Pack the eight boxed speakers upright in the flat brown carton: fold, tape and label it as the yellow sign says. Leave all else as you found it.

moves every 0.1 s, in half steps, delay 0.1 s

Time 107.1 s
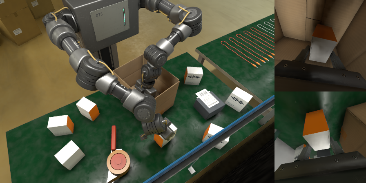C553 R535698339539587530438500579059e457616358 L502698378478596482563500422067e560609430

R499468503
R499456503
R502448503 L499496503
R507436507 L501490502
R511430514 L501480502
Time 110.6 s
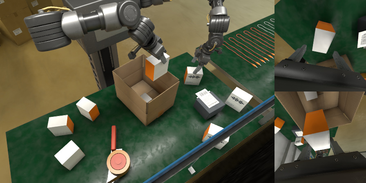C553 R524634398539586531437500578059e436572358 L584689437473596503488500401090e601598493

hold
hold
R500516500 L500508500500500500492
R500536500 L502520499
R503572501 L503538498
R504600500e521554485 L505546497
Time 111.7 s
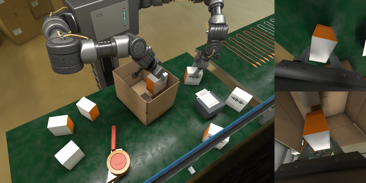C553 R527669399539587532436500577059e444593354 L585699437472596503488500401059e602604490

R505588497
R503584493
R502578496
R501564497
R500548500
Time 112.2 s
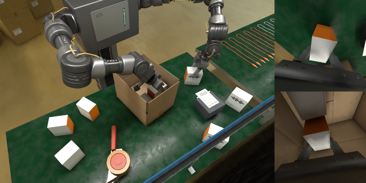C553 R528690399539587532436500577059e447608353 L585699437473596503488500401059e602604490

R498536501e506516501 L500492500
R498530501500500500508e508514505 L498482501500502500500
R500516500 L493456500500510500500
L484434501500522500500e493452500
L466418498498538501500
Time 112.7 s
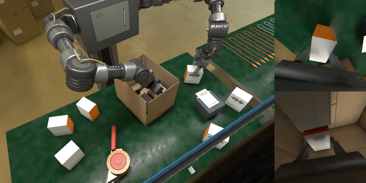C553 R528696399539587532436500577067e448611353 L584692437473596505481500402059e601599490

L448418499500552500500
L432418497500562500500
R500498500 L427416496500564500500
R500492500 L427418496500562500500
R497480499 L427420496500562500500
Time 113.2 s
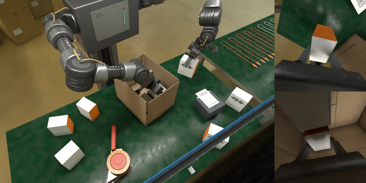C553 R528696399539587532436500577067e448611353 L569672436479596517437500423059e595584482

R492450495502502499500 L428424498500562500500e448418457
R485422491 L430426497500562500500e438408461
R468400480504504495500 L430424497500562500500e433414464
R451392469505504492500 L430424497500562500500e435428467
R439392458506506491500 L431426495500562500500e435434472
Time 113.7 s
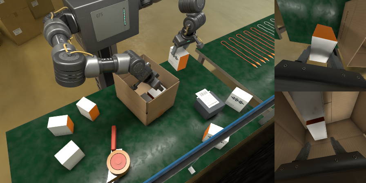C553 R522677395542585533438501578067e437599349 L551653436491596525406500466059e580564473

R432398451506504494500 L433428494500562500500e424424479
R427412439505504497500 L436430495501562502500e413420485
R422424431505506497523 L440434495500562500500e415428492
R417440422504506495500 L449442494500562500500e427444496
R414456414502506496500 L459454495500562500500e438456498
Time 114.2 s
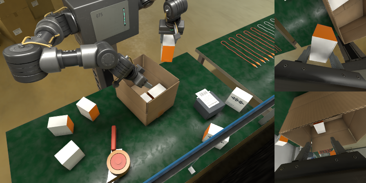C553 R504655379548581534442500581082e409589345 L536637434506596526402500520059e561546470

R409472410502506499500 L474468495500558500500e451466500
R408482411502506499500 L486482497500550500500e466476502
R400490418500506500500 L497492499500538500500e480486503
R395494426499508503500 L500496500500524500500e489492502
R386494434499508503500 L500498500500512500500
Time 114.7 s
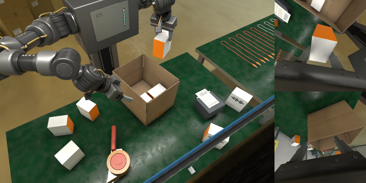C553 R479651358551580532447500585090e381590347 L532632434516596523417500555059e553541470

R383496443498508504500
R376498452498508504500
R377500461497508507500
R382500465495508508500
R395500471495510510500
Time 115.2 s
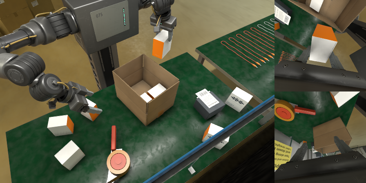C553 R449650347550582527453500588090e357594356 L532632434516596522418500557059e552541470

R425500481495510510500
R459502490496510512500
R485502495496506509500
R498500497
hold
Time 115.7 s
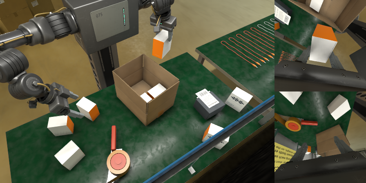C553 R439650344546586521459500591090e351595359 L532632434516596522418500557059e552541470

hold
hold
hold
hold
R501502502
hold
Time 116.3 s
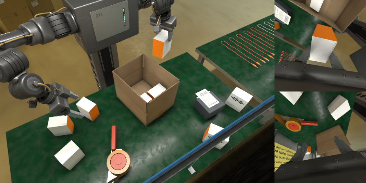C553 R439650344546586521459500591090e352595359 L532632434516596522418500557059e552541470

hold
hold
B500500495
B500500482
B500500464
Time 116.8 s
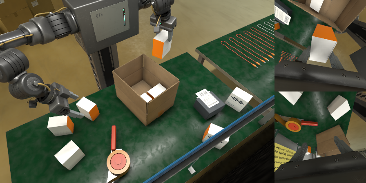C553 R436650344546587520460500592090e349595360 L532632432516596522419500558059e552541468

R496500500 B500500447
R493500500 L493498497 B500500438
B500500435
B500500442
B500500453
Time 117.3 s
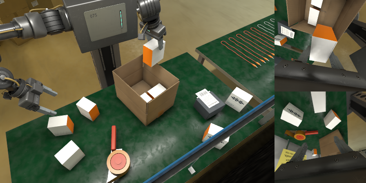C553 R406651349549586510480500598090e325595383 L517632415521596518432500574059e546541446

B500500472
hold
R504500500 L506500501
hold
hold
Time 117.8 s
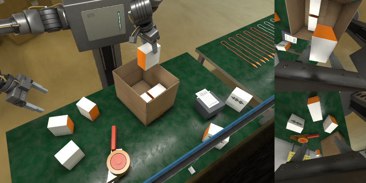C553 R400651351550586508485500599090e320595389 L515632412521596517436500577059e544541442

L498498501
hold
hold
hold
R501494502 L500512500
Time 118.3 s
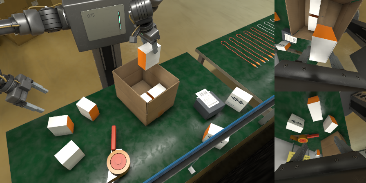C553 R400651351550586508485500599090e320595389 L515632412521596517436500577059e544541442

R500492500 L499522498
R500512500 L499520498
R500542500
R498578501
R498600501
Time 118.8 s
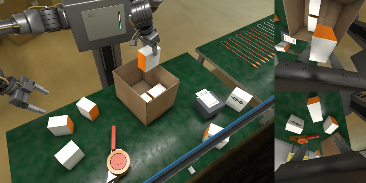C553 R400657351550587508485500599090e320598389 L514635412521596517436500577059e544543439

R498614501
R500612500
R500598500e504532491
R498578501e505520492 L500498500
R498550501
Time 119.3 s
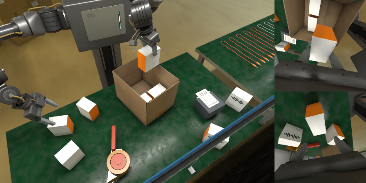C553 R400683351550586508485500599090e320607386 L514635412521596517436500577059e544542439

R498528501
R500512500
hold
hold
hold
hold
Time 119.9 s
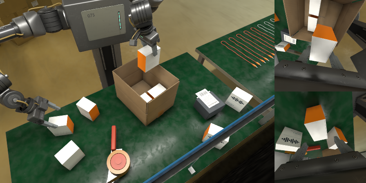C553 R400687351550586508485500599090e320608386 L514635412521596517436500577059e544542439

R501510502500500500492 L500514500
R500522500 L499532498
R500538500 L498562497
R502546499 L498586497500498500500
R502544499500502500500 L496606498e502562435
R500534500500502500474 L497612499500498500500e499568434
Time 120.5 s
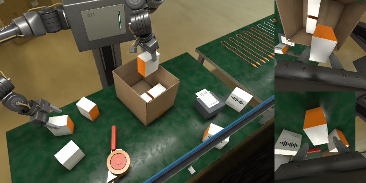C553 R400695351550586508485500599082e322611384 L514649411521596517436500576059e545552428

R498516501 L502602503e502566442
L511592510e508564453
L513584506e508562460
L509582499e504562460
L507578493e500562462
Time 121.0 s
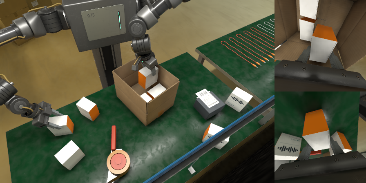C553 R400698351550586507486500599059e322612384 L516674412521596518435500576059e546569416

R500500500 L506576491e498562466
L510562486e503554475
L516544481e508538486
R500494500 L525522473
R500488500 L531508467e525518503
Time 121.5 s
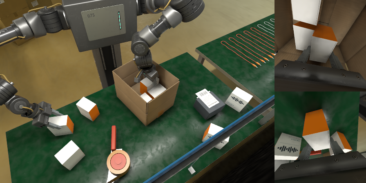C553 R400698351550586507486500599059e322612384 L518690408521596518435500576059e547581410

R503478501 L533498463e532520506
R506468501 L533498463
R509454504 L529498468
R513444506497496499500 L522500475
R523438511493492497500 L506502494
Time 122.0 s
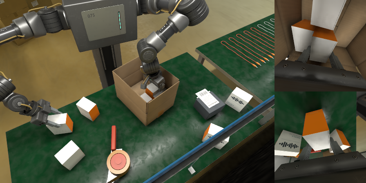C553 R401690351550586507486500599059e321609385 L526690400521596518435500576059e552584412

R537438515490486495500 L492508510
R549438519490482495500e509470492 L488518515
R555438520490482495500 L492528510
R559440523490482495500 L498532504
R562444525490484495500 L499538503501500502508
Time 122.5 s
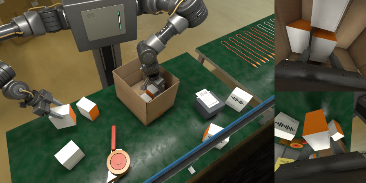C553 R411675356552585506474509596059e324603384 L525693401522596517435501576059e551587410

R564446524491484494500 L501524502
R561448526492486495500
R560448529494486494500
R562448528494486494500
R562448528495486496500e538462479
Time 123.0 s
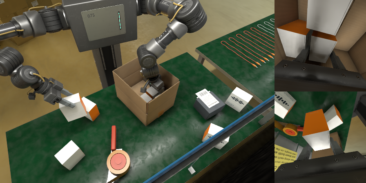C553 R426662362555583507462517591059e331597378 L525697401521596517435501576067e551590409

R561448530495488496500 L500498500
R562448532495488496500 L500490500
R560448533496488498500 L500478500
R559450531497488499500 L502448499
R560450533499488498500 L503418498
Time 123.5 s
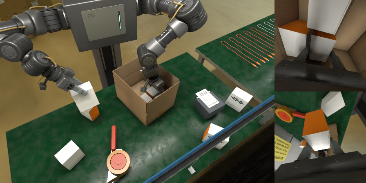C553 R442650369556582510453521586059e342587373 L525695401521596517435500576067e552586410

R562452535499490498500 L511392491
R561456538499490498500e555458487 L519384486499498498500e506410548
R564458538500490500500e561456488 L534382472487494494500e507408557
R564460538500490500500e564460489 L549390458475490490500e512416561
R563464541503492501500e567466491 L560404449462484484500
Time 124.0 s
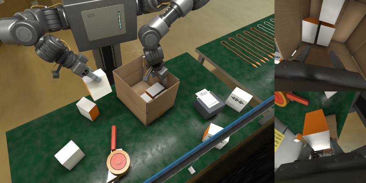C553 R457639378555582515445522581059e357577369 L530668397523597512433506574067e555565423

R564468543503492501500 L566416443454476479500
R567474543504494502500 L569428441455470476500
R567478543502494503500 L573436439456464475523
R567484543503496505500 L576450441460460478500e471470511
R566486546505496504500 L580462439464456480500e467478499
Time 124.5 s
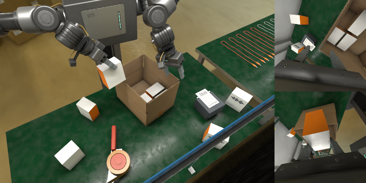C553 R474632389552583520440519578059e376570368 L546649382540590485423542548067e554555431

R567490548505496504500 L584470438466452483500e474498485
R567494548505496504500 L585482440470450486500e488520472
R569498547506496506500 L584496441471448492500e493532466
R569502547506496506500 L582506442472446496500
R567504548507498507500 L580512443471444502500
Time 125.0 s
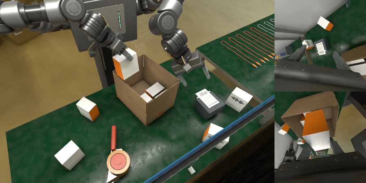C553 R490631401547584526437512576059e398566369 L567643367557580484418558499090e550559425

R564504547505498509500 L574518445471446506500
R558506544505498509500 L566526447471450511500
R553506540508498509500 L562532448469450514500
R543506532507500507500e559498520 L556536449468452517500
R535506526504500507500 L551540450465454519500
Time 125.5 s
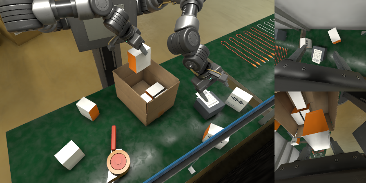C553 R506632411540586532435502576059e417566373 L585649354556582490426544449090e553573417

R523506519 L543544452463456520500
R516504514 L537550454460458520500
R506502506 L530556453459460521500
R501500502 L524564452458464519500e541568498
L521582450471476513500e522590486
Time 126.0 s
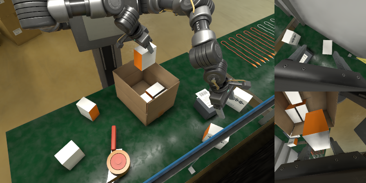C553 R510634415538587532435500576059e422566375 L594660342546587481446511416090e560588414

L519600451485490507500e493606469
L512606462e476606465
L506596475
L501568490
L499538498
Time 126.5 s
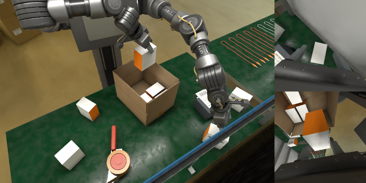C553 R510634414538587532435500576059e422566375 L598684333544587476453500412090e556611408

hold
L498504501
hold
hold
hold
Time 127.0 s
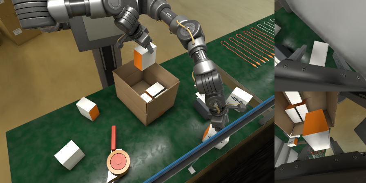C553 R510634415538587532435500576059e422566375 L598687333544587476453500412090e557612408

hold
hold
hold
L500498500
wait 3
R500512500 L500510500500500500492
R500532500 L500522500
R502562499500502500500 L502540499
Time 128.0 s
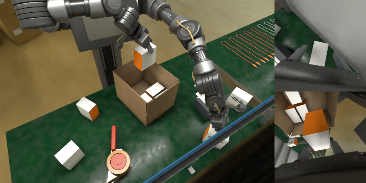C553 R510635415538587532435500576059e423568374 L598688333544587476453500412083e556613407

R503586498 L502548496
R504604500 L502546496
R504610500500502500500 L501534497500500500474
R509604506 L499516498
R512592509e532560492
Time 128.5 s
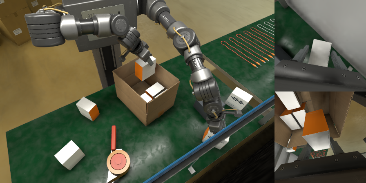C553 R512659415539587532436500577059e429583369 L599698332544587476453500412061e553621406

R513584506e527552495 L498500501
R509580499
R506578494
R505574492
R509564488
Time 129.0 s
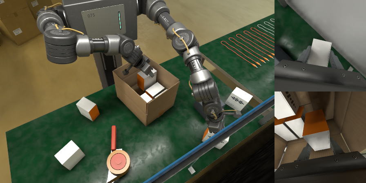C553 R514680415539587532436500577059e435597368 L598698332544587476453500412059e552621406

R513550483
R517528478 L500494500
R516510481 L498486501
R506504494 L495466503
R492506510 L487450506
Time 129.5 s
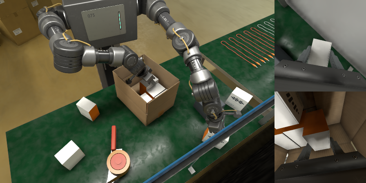C553 R518689411538587532436500577059e437603368 L598696332544587476453500412059e554619406

R488516515 L476440508499504498500
R490526511 L465436512501510497500
R496530505 L451438516501516497500
R498528501500500500508 L439442519502522496500e540444530
R498518501 L429444523501526494500e536446532
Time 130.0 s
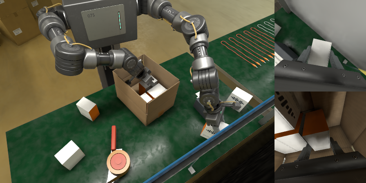C553 R516694413539587532436500577059e437608368 L590682335544586473446501416059e563603412

L420442523501530494500
L416440524501532494500
L416440524502532496500
L419438522501534494500
L422434522501538494500
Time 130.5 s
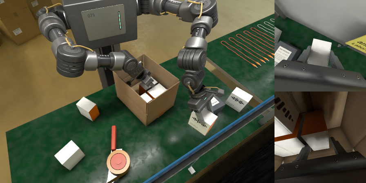C553 R516696413539587532436500577067e437609368 L571667341540584462426505433059e568590419

R499492498 L424430521500542496500
R499478498 L427426519501544497500
R493448497501500502500 L433426518501544497500
R480420491500500504500 L437424516502546499500
R451404481501500516500e467408499 L440428521500548500500
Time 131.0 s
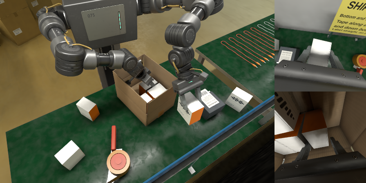C553 R515689412538587532436499577067e435602367 L553650346527582450407508464059e572578427

R423406475501500525500e457400503 L442436524500548500500
R407406468503506531500 L441444534500550500500e523470545
R402410467505516530523 L435450540501550502500e521472541
R400412463505526527500 L429458549502548503500
R397416463504532526500 L424468556504546502500
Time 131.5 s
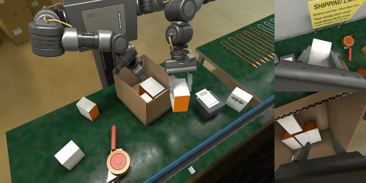C553 R495666405521592532444485581075e420579367 L538635354504583444400508505059e577571437

R393428460502542527500 L421478563504544502500
R387442457500550526500 L420484568504544502500
R383472452498556523500 L418492572504542502500
R382502451494558520500e400486498 L418498572504540502500e504492514
R380534447491558520500e410502495 L417504575507540503500e501492509
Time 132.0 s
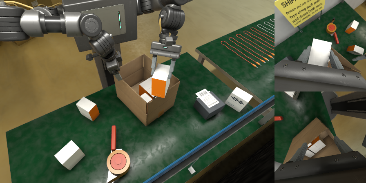C553 R468653395515596525483478596090e395570366 L518631370482584449409506542059e580569442

R385554447488556519500e423514494 L419506574507540503500e498494504
R393572449488554519500e437528490 L424506571507540503500
R400580452486552518500 L432508565507538500500
R406584455484554519500 L443508556507536500500
R411586459483552518500 L452508548506530501500
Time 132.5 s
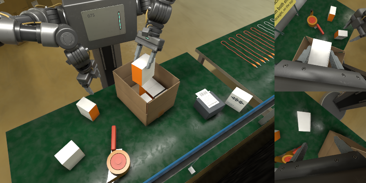C553 R441668382507599509533489594090e379577364 L500632388466586462428503570059e578568442

R431588468487538513500 L466508533504518502500
R454584479491522508500 L479508523
R477562489 L489504509
R491538496e506524491
R500516500
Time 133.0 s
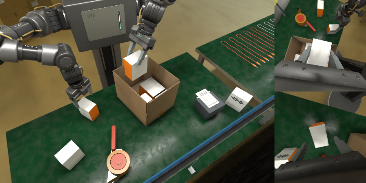C553 R428687376500600500555499584090e377589360 L493634394462586468436501577059e577568440

hold
L501500502
hold
hold
hold
R500510500500500500492 L500516500
